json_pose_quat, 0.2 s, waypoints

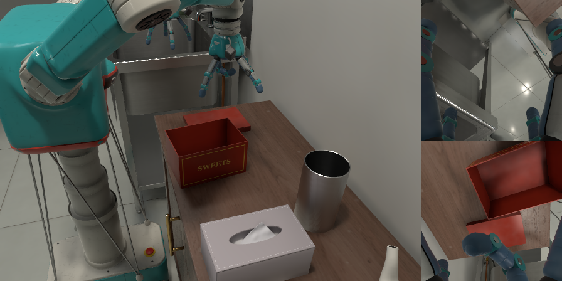R 429 -256 262, 2 -4 -100, -53 85 -4, 66, tips 0 -97 106, 88 0 114, 0 -17 79, -88 0 114. L 355 186 246, 0 0 -100, 0 -100 0, 126, tips 0 73 123, 73 0 123, 0 -73 123, -73 0 123. Camera 191 -977 613, 22 80 -56, 96 -26 0
{"right": {"position": [0.429, -0.256, 0.262], "rotation": [0.003, -0.275, 0.961, -0.022], "gripper": 0.066, "thumb": [0.000, -0.097, 0.106], "index": [0.088, 0.000, 0.114], "middle": [0.000, -0.017, 0.079], "ring": [-0.088, 0.000, 0.114]}, "left": {"position": [0.355, 0.186, 0.246], "rotation": [0.001, 1.000, 0.001, 0.001], "gripper": 0.126, "thumb": [0.000, 0.073, 0.123], "index": [0.073, 0.000, 0.123], "middle": [0.000, -0.073, 0.123], "ring": [-0.073, 0.000, 0.123]}}

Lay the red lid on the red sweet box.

{"right": {"position": [0.437, -0.211, 0.237], "rotation": [0.008, -0.349, 0.937, -0.024], "thumb": [0.000, -0.098, 0.105], "index": [0.089, 0.000, 0.114], "ring": [-0.089, 0.000, 0.114]}, "left": {"position": [0.353, 0.191, 0.246], "rotation": [0.000, 1.000, 0.001, 0.000]}}
